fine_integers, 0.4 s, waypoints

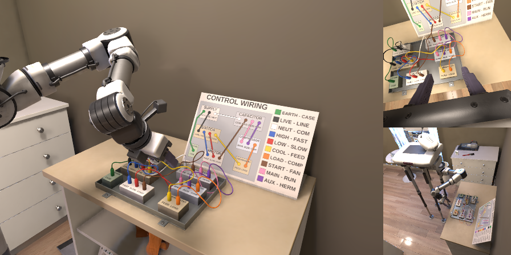R 445 -375 222, 65 0 -76, 0 -100 0, 60. Base. Camera -19 -752 560, 78 49 -39, 53 -85 1
44511,-37453,22245,-29437,-58,-10954,5953,0,0,0

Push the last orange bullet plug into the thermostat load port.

done
